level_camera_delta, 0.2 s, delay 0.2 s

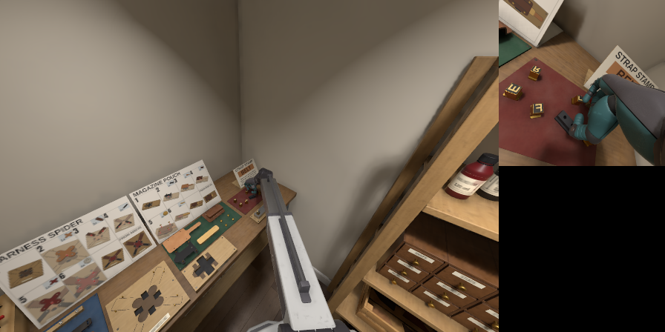R 8 786 839, 1 100 0, -67 0 74, 11, tips 17 27 104, 18 69 105, 6 36 86, -8 31 78, -18 32 70. Base. Camera 1628, 0 56 83, 100 0 0

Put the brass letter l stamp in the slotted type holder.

R477494530500455500501t500500500i500500500m500500499r500500499l500500501
